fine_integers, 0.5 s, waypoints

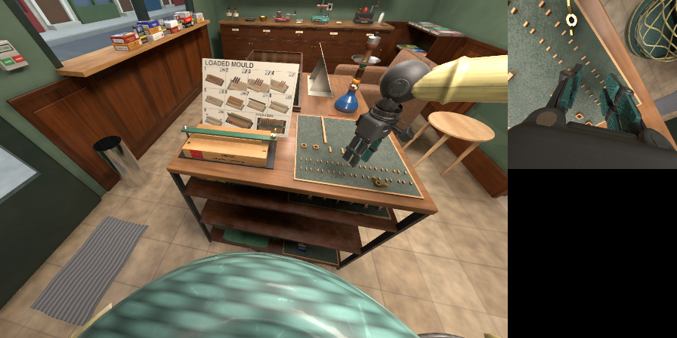R 574 -274 107, 1 0 -100, -54 84 -1, 40. Camera 129 9 492, 66 9 -74, 13 -99 0
57353,-27392,10703,-8775,30039,-26,3999

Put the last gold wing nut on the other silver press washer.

54125,-37510,7784,-13235,28443,-201,4000
